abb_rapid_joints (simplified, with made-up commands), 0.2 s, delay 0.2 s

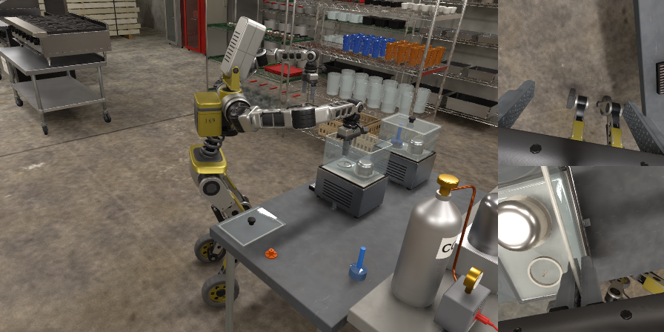R joints 116 52 -116 83 -75 89 90, 492 -335 284, -2 -3 -100, -89 -46 3, 3. L joints 120 33 -107 73 114 -97 38, 513 206 380, 0 0 -100, 0 -100 0, 110. Torso joints 366. Base. Camera -295 -1702 998, 22 86 -47, 97 -23 4
T_ROB_R: MoveAbsJ [116.3,51.8,-115.7,83.2,-74.5,89.3,90.2], v10, fine, tool0;
T_ROB_R: g_MoveTo 3.4;
T_ROB_L: MoveAbsJ [119.9,33.0,-106.8,73.4,113.7,-97.3,38.3], v10, fine, tool0;
T_ROB_L: g_MoveTo 110.0;
Set_torso [365.7];
Set_base [0.0,0.0,0.0];

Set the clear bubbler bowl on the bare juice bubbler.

T_ROB_R: MoveAbsJ [115.4,54.7,-115.1,85.4,-75.0,85.8,89.8], v60, fine, tool0;
T_ROB_R: g_MoveTo 0.0;
T_ROB_L: MoveAbsJ [119.9,33.0,-106.8,73.5,113.7,-97.3,38.3], v10, fine, tool0;
Set_base [0.0,0.1,0.0];
